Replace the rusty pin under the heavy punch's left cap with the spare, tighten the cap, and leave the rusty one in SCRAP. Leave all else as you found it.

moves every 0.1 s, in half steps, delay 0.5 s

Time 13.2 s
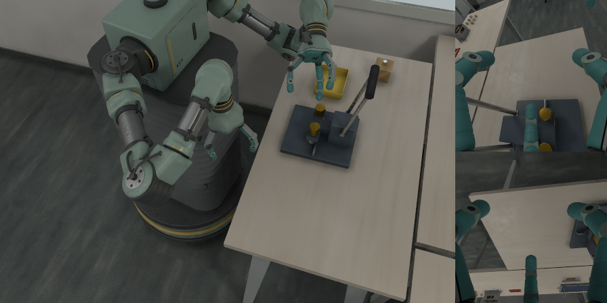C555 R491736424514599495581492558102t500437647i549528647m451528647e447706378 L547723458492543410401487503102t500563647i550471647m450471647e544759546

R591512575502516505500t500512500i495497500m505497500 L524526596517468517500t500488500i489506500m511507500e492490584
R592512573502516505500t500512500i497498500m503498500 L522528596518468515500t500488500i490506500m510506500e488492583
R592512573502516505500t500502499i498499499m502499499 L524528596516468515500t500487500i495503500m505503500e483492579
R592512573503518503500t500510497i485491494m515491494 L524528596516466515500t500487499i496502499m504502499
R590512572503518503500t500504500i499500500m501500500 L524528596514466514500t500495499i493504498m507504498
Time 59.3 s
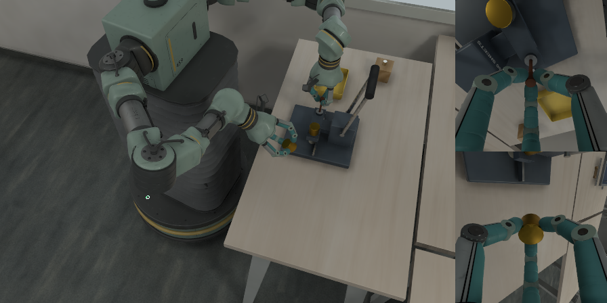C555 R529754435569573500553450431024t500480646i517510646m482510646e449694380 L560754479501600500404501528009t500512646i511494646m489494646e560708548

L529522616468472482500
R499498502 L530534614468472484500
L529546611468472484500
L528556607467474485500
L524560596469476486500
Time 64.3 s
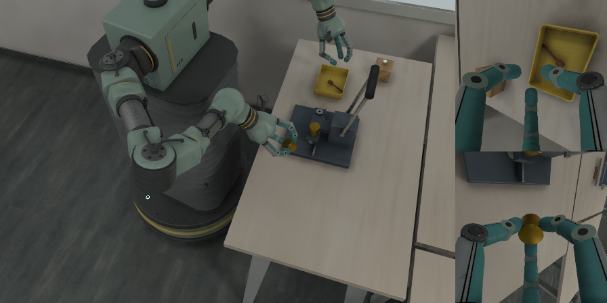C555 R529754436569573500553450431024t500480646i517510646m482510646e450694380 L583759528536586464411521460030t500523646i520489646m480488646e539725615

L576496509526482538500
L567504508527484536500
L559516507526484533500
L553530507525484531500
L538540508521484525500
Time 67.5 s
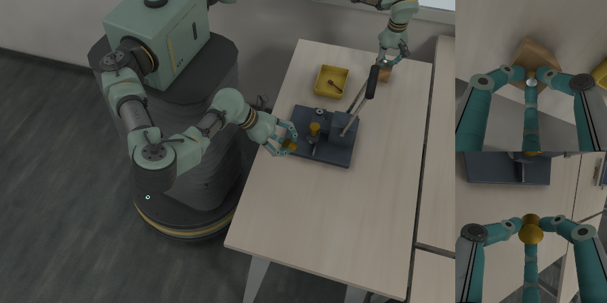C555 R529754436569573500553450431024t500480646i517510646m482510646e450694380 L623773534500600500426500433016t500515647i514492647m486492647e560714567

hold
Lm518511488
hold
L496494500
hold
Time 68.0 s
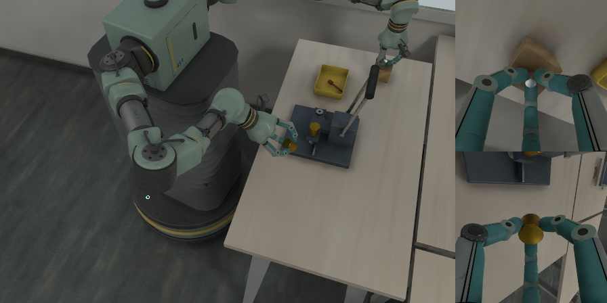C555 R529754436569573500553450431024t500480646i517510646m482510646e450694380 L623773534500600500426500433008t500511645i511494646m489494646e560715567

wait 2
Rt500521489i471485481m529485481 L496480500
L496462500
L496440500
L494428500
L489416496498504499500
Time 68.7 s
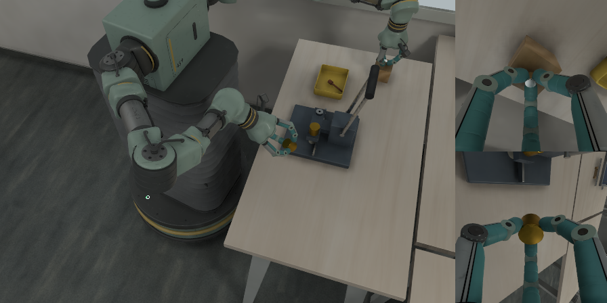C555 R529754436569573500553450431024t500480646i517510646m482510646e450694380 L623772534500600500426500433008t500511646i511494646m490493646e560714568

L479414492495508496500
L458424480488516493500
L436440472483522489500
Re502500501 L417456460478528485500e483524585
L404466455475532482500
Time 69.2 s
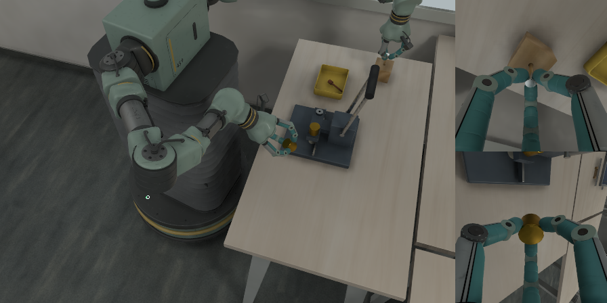C555 R529754436569573500553450431024t500480646i517510646m482510646e450694380 L623763534500600500426500433008t500511646i511494646m490493646e560710568

L399474451472534479500
L393478449471534476500
L391482448471534476500m518512488
L392484447473534475500
L391486444474534473500
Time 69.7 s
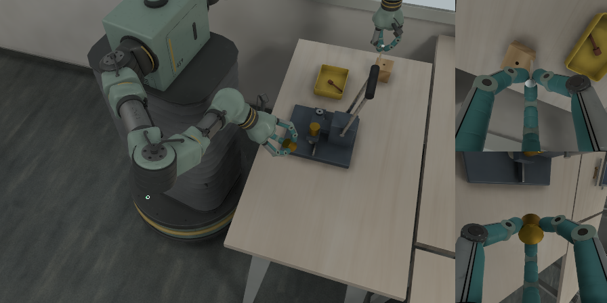C555 R529754436569573500553450431024t500480646i517510646m482510646e449694380 L615751530505599491419499442008t500511646i511494646m490493646e558706580

L390486441476534472500
L385486435481534471500
L384486428485536471500e502526490
L387486419495538474500e519514456
L395486411508538479500e536502415
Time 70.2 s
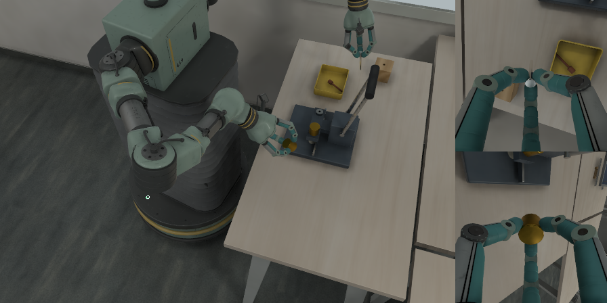C555 R529754436569573500553450431024t500480646i517510646m482510646e450694380 L592747518519593467407506465008t500511646i511494646m489494646e553714596

L416486411521536489500e547474387
L441488418532530499500e547456370
L468492430540524508500
L486492441544518514500
L496496449545516517500
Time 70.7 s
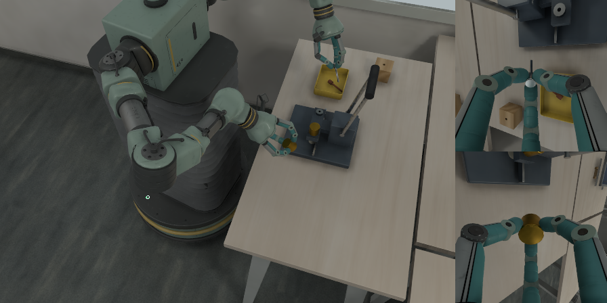C555 R529754436569573500553450431024t500480646i517510646m482510646e450694380 L569744503526584452403523488008t500511646i511494646m489494646e551720598

L499498451544514519500
L502504454542514520500
L503508458538514519500m517513488
L502516467531512514500
L500522477522510510500
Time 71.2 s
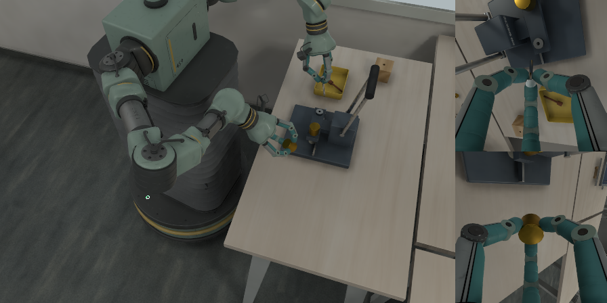C555 R529754435569573500553450431024t500480646i517510646m482510646e450694380 L559743488516594470403521513008t500511646i511494646m489494646e560711574

L499524487513508505500
L500526496
L498524499
L499520502
L497514501
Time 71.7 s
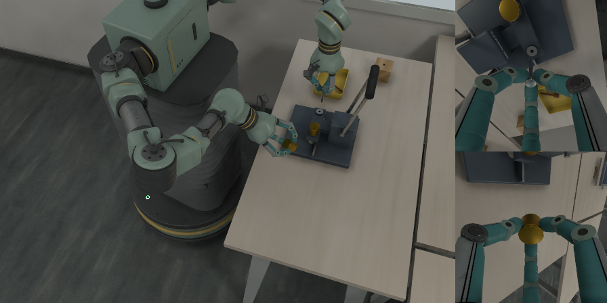C555 R529754435569573500553450431024t500480646i517510646m482510646e450694380 L560745479502600496403503526008t500511646i510494646m489494646e560700552

L499508502
L497504501
hold
hold
L499498502
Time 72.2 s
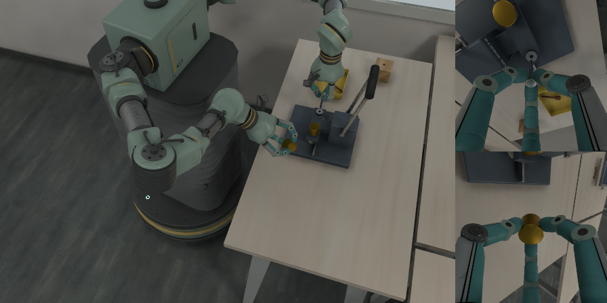C555 R529754435569573500553450431024t500480646i517510646m482510646e450694380 L560751478500600500404500528008t500511646i510494646m489494646e560702548

Ri472484480
hold
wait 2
L499498504
hold
hold
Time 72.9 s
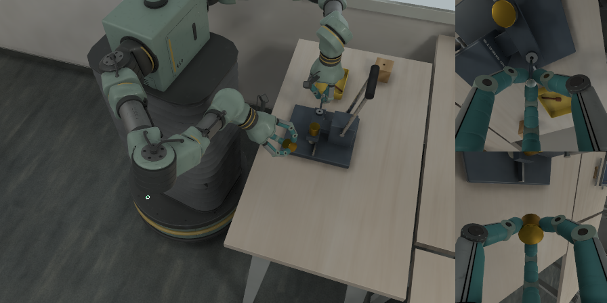C555 R529754435569573500553450431024t500480646i517510646m482510646e449694380 L560752478500600500404500528008t500511646i510494646m489494646e560703548

L499498502
hold
L499498502
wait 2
L496504500
L494508500
L494512500
L496510500
L499510502
L500510504
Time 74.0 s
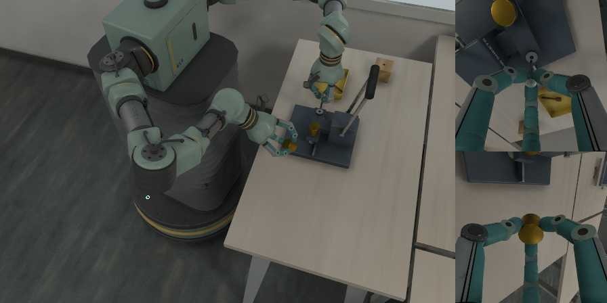C555 R529754435569573500553450431024t500480646i517510646m482510646e449694380 L560752478500600500404500528008t500511646i510494646m489494646e560703548

L500512504
L499512504
L497508501
hold
hold
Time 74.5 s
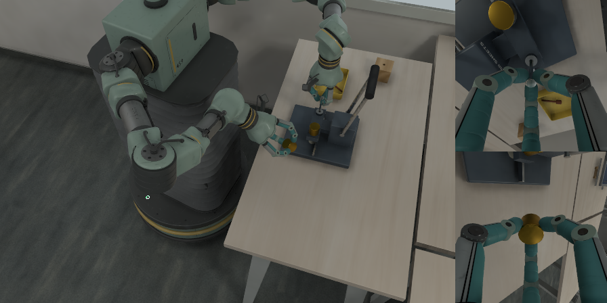C555 R529754435569573500553450431024t500480646i517510646m482510646e449694380 L559755478500600500404500528008t500511646i510494646m489494646e560704548

hold
Re502500501 L499512502e500520496
Rm529484480 L499528502
L499542504
L497542501
L497536503
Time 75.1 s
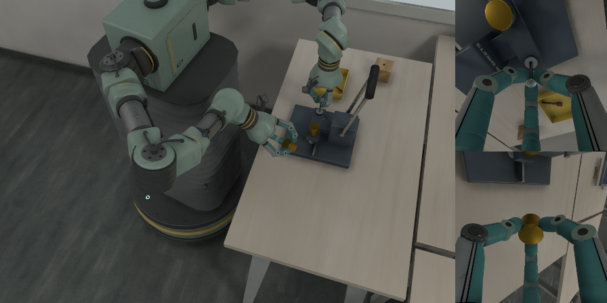C555 R529754435569573500553450431024t500480646i517510646m482510646e449694380 L559757478500600500404500528008t500511646i510494646m489494646e560706548

L497530501t500489494i486509491m513509492
L499518502t500496498i495503497m505503497
L499510502t500501500i501500500m499500500
Lt500502500i502499500m498499500
Lt500503500i502498500m497499500
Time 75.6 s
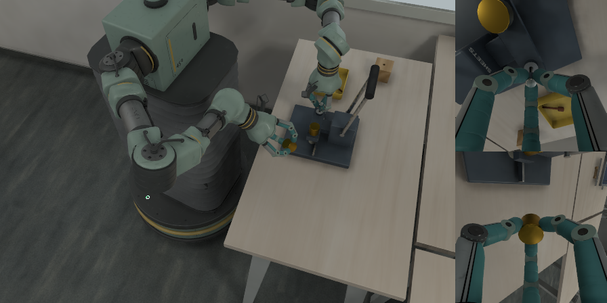C555 R529754435569573500553450431024t500480646i517510646m482510646e450694380 L560763478500600500404500528008t500511646i510494646m489494646e560711548

Lt500504500i503498500m497498500
Lt500507500i506496500m494497500
hold
Lt500504500
hold
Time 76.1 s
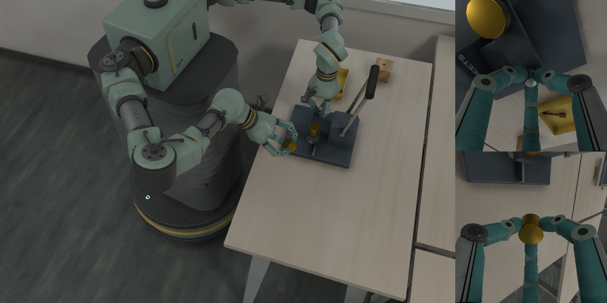C555 R529754435569573500553450431024t500480646i517510646m482510646e450694380 L559767478500600500404500528012t500513646i512493646m488493646e560713548

R502496507499500502500 L499490502t500509500i507496500m493495500
R507494515496496505500 L499474502t500512500i510494500m490494500
R517492528493492512500 L504454508497500497500
R529490543489486517500 L511432517490500492500
R540488558486482525500 L527426536483500483500
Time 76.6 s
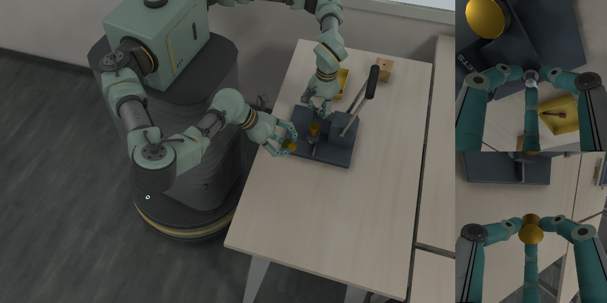C555 R529754435569573500553450431024t500480646i517510646m482510646e450694380 L559767478500600500404500528026t500521646i518489646m482490646e560714548

R549486570483476528500 L547436558476500474500e503484593
R553484575482474532500 L565454578471500468500e498506619
R554486578483472534500t501521489i471485480m528483481 L575472590468500465500
R553486575485470535500e589466587 L582480595468500465500
R550486572487470534500 L585484598467500464500
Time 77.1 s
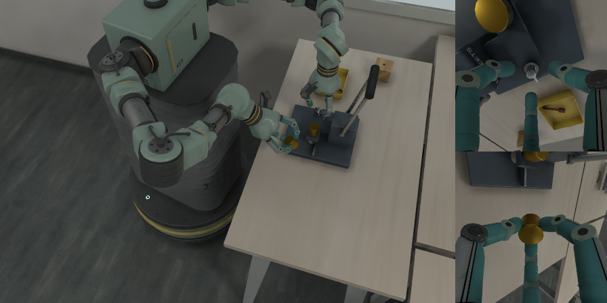C555 R532754439565576500558451435024t500480646i517510646m482510646e455690383 L560762479502600499404502528049t500533646i528484646m472484646e560710550

R547486567489468534500 L587486599468500465500
R544486564490468533500 L587486599468500465500
R543488561492466533500 L586486596470500465500
R543490561494466532500 L579486590471500468500
R542494559494466532500 L565488576476500472500
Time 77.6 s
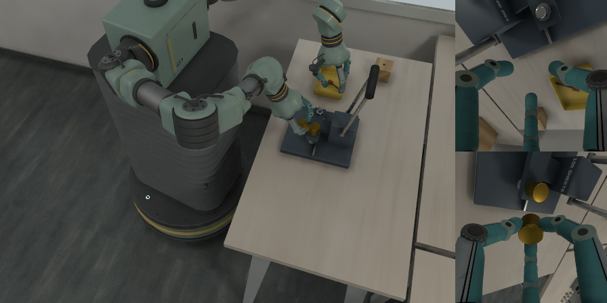C555 R542752453546589501578460453024t500480646i517510646m482510646e475679399 L574752493523595479407528525050t500533646i528483646m471484646e559710574

R542500559496466533500 L551490558481500478500
R538512553498468529500 L531492537489500485500
R532526546499472525500 L516494519
R521538534499480519500
R512540519500488511500t501521489i472484480m529485480 L498496499
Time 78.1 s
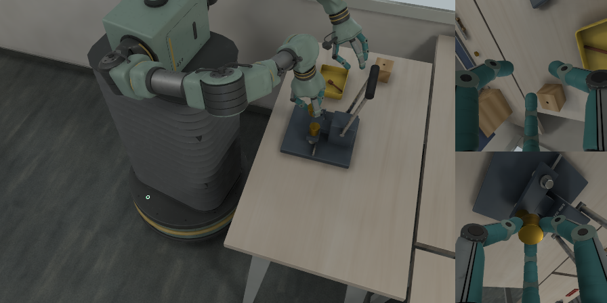C555 R551750466525597502593477473024t500480646i517510646m482510646e489676418 L591750511543582461416552517050t500533646i528483646m471484646e549716603

R504534508
hold
hold
hold
hold
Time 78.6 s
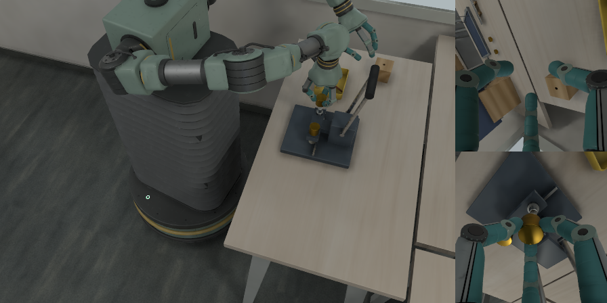C555 R559754478501600502600499496024t500480646i517510646m482510646e500682438 L601748521552571453424564511050t500533646i528483646m471484646e543717613

hold
R496498499500500500500
R494496498 L497496497
hold
hold
R496496499
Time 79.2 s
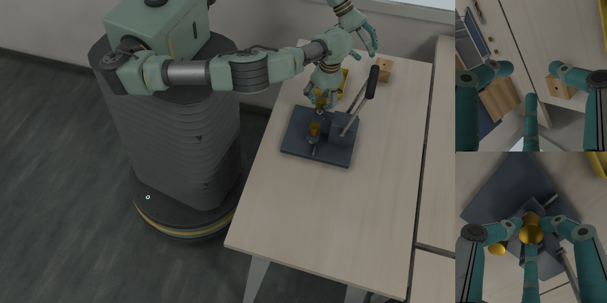C555 R560758479499600503600501498024t500480646i517510646m482510646e502685440 L600748521552571453424564511050t500533646i528483646m471484646e543717613

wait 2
R497506497
R497514497
R497524497
R496526499
R496526499
R496520499
R498514499500504500500
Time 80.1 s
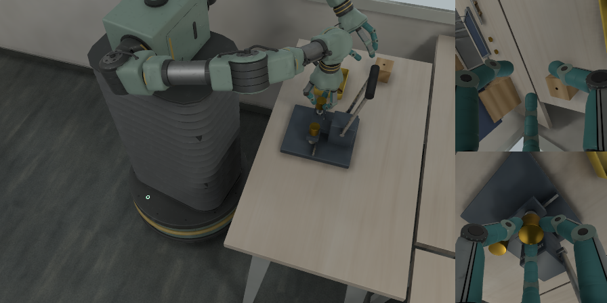C555 R560759479499600503600501498024t500480646i517510646m482510646e502685439 L600748520552571453424564511050t500533646i528483646m471484646e543717612

R498508499500510500500
R496504499500522500500
R496502499500538500500t501521489m528484482
R496502499500562500500
R496502499500586500500
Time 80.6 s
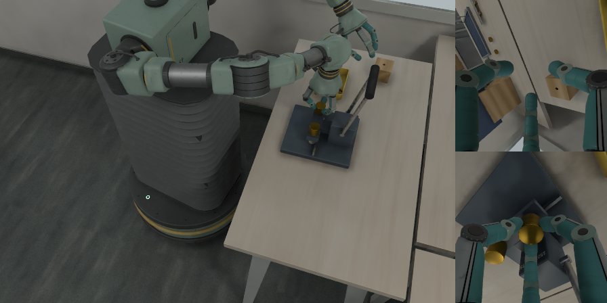C555 R560764478499600503600501498024t500480646i517510646m482510646e502689439 L600748520552571453424564511050t500533646i528483646m471484646e543717612

R494502500500612500500
R494502500500634500500
R494502500500648500500
R494502500500656500500
R494502500500656500500t501521489m526483482
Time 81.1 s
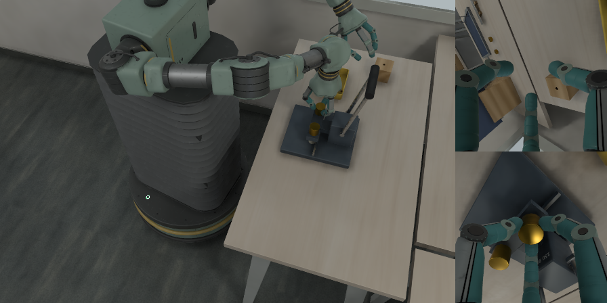C555 R560765478499600503599501485024t500480646i518509646m483511646e503690439 L600748520552571453424564511050t500533646i528483646m471484646e543717612

R493502502501656498500
R495502502501656498500
R495500502500658500500
R495500502502658501500
R495500502502658501500
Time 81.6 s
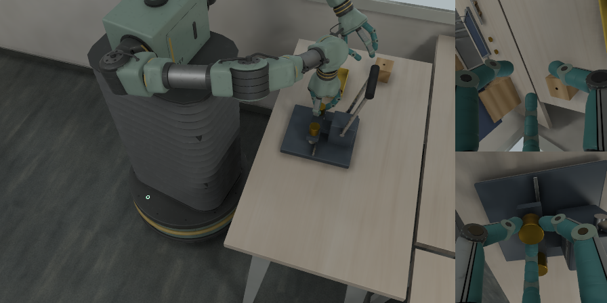C555 R560765478502600502544501410024t500480646i518509646m483511646e502689437 L600748520552571453424564511050t500533646i528483646m471484646e543717612

R495500502500656500500t501522489i470486480
R497500503500656500500
R497500503500656500500e508520514
R497500503500656500500
R497500503500656500500
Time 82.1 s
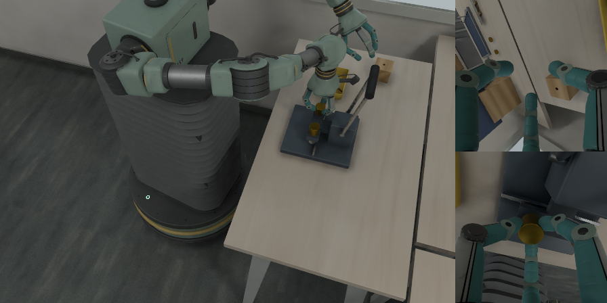C555 R560765478503600499439501421024t500480646i518509646m483510646e502689438 L600748520552571453424564511050t500533646i528483646m471484646e543717612

R497500501500658500500
R497500501500658500500
R497500501500656500500
R497500501500656500500
R497500501500656500500
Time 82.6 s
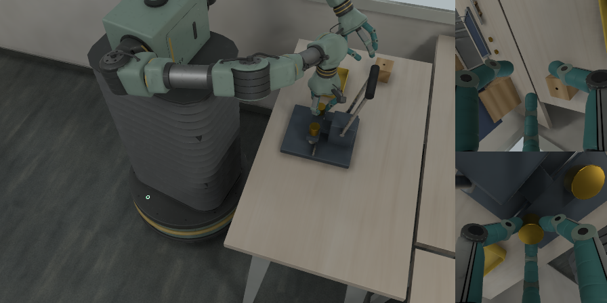C555 R560765478501600497402502520024t500480646i518509646m483510646e503691439 L600748520552571453424564511050t500533646i528483646m471484646e543717612

R498500499500656500500
R498500499500648500500
R498500499500608500500
hold
Rt501522489i470486480m526483483
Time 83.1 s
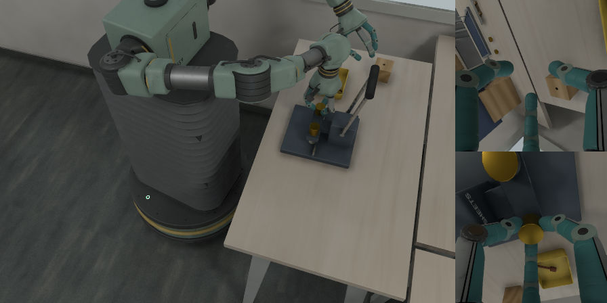C555 R560765478498600497464502593024t500480646i518509646m483510646e504694440 L600748520552571453424564511050t500533646i528483646m471484646e543717612

Rt501522489
Rt501522489
Rt501522489
R498496499500498500500t501512495i483493492m514491493
R498488499500492500500t500501500i499500500m501500500
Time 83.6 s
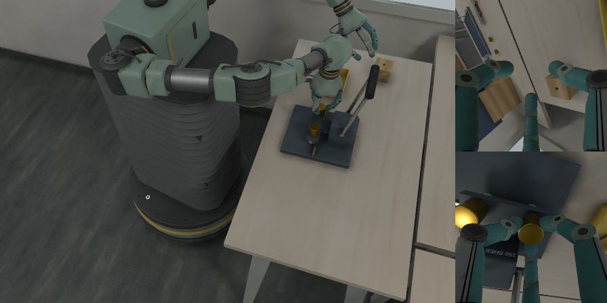C555 R560765478497600500557502582024t500480646i518509646m482510646e504696439 L600748520552571453424564511050t500533646i528483646m471484646e543717612

R498480499500464500500t500499500i501501500m499501500
R496474500501422498500t500498500i502501500m498501500
R496474500501384498500t500497499i502501499m497502499
R493484502500362500500t500496499i504502499m496503499
R496492500500356500500m496503500
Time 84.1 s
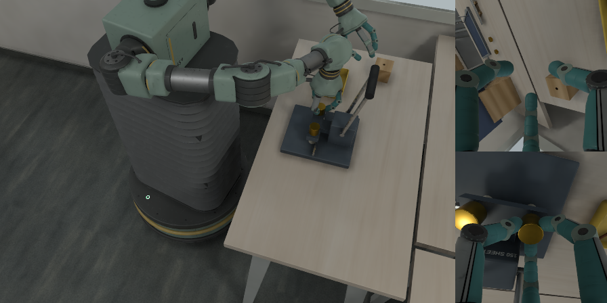C555 R560765478497600500561502580025t500479646i518509646m482510646e504696439 L600748520552571453424564511050t500533646i528483646m471484646e543717612

R496496500500354500500
R496498499500352500500
R496498499500352500500t500499501
R496498499500352500500i500501501
R496496500500354500500
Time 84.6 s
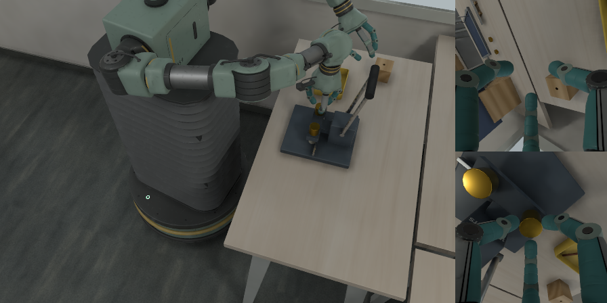C555 R560762479497600498500502600035t500474646i522512646m478513646e503692440 L600748520552571453424564511050t500533646i528483646m471484646e543717612

R496496499500354500500
R496498499500354500500
R496498499500354500500
R496498499500352500500
R496496499500352500500
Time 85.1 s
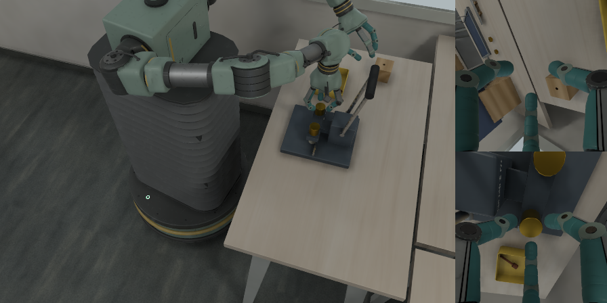C555 R560762479500600497419501558039t500472647i524513646m476514646e503689440 L600748520552571453424564511050t500533646i528483646m471484646e543717612

R496496499500352500500
R496496499500354500500
R496498499501354498500
R496498499500354500500
R496498499500354500500
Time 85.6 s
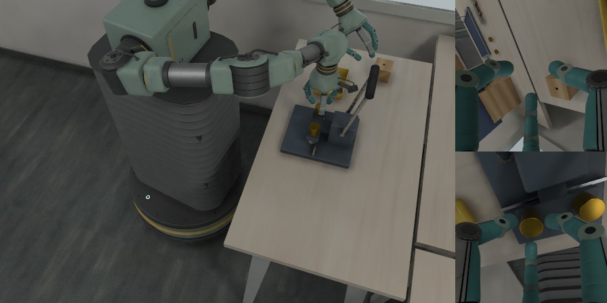C555 R560762479502600498414501449040t500472647i524514647m476514646e502688439 L600748520552571453424564511050t500533646i528483646m471484646e543717612

R498498499500352500500
R498496499500352500500
R498498499500352500500
R496498500500354500500
R496504499500362500500t500503499i496498499m502499500
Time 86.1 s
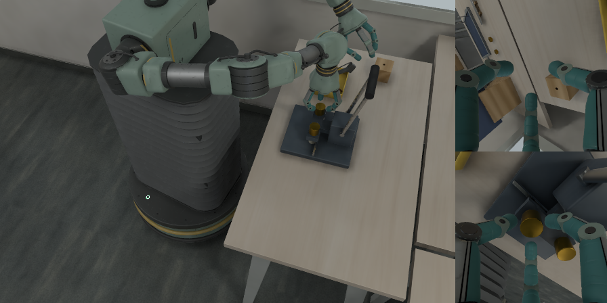C555 R560762478503600501501501400040t500472647i524514647m476514646e502687437 L600748520552571453424564511050t500533646i528483646m471484646e543717612

R496512499500380500500t500509497i490494496m509495497
R498516499500410500500t500504499i496497498m503498499
R498512499500448500500t500499501i502501501m499500501
Rm497502502
Rt500497501i504502502
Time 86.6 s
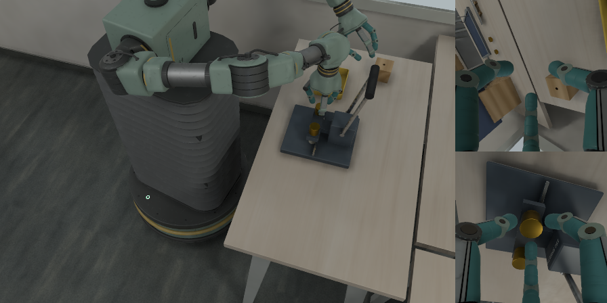C555 R560762479500600503587501451040t500472647i524514647m476514646e502687438 L600748520552571453424564511050t500533646i528483646m471484646e543717612

Rt500499500i501501500
hold
Rt500505500i496497500m504498500
R496498500500504500500m505497500
R496498500500510500500t500505500i496497500m505497500
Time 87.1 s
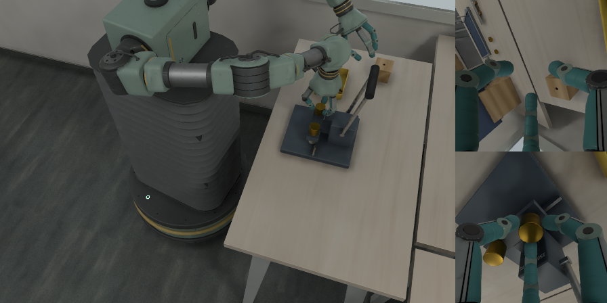C555 R560764478499600503600501499035t500475647i522513647m478513647e503689439 L600748520552571453424564511050t500533646i528483646m471484646e543717612

R496498500500522500500t500501500i495497500m501499500
R496498500500540500500t500505498i494497498m506496497
R496498499500576500500t500513494i484491491m518489490
R496498499500612500500t500518491i479489487m523486486
R496496499500638500500t500517492
R496494499501648498500m521486488
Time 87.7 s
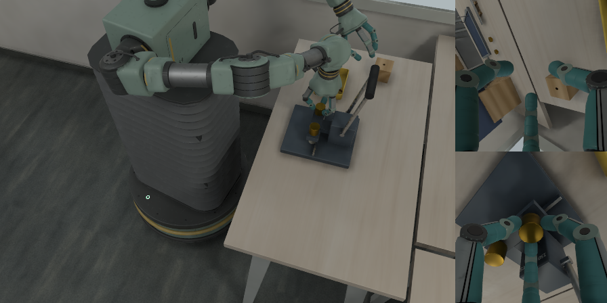C555 R560764478499600503600501496029t500478647i520511647m480512648e503689439 L600748520552571453424564511050t500533646i528483646m471484646e543717612

R496494500501650498500t500516493i479491489e500510494
R496494500501652498500t500517492i478490487m522485487
R496494500500652500500t500516493i479491489m520485488
R496494500500652500500
R496494500500652500500t500518491i476490486m523484485
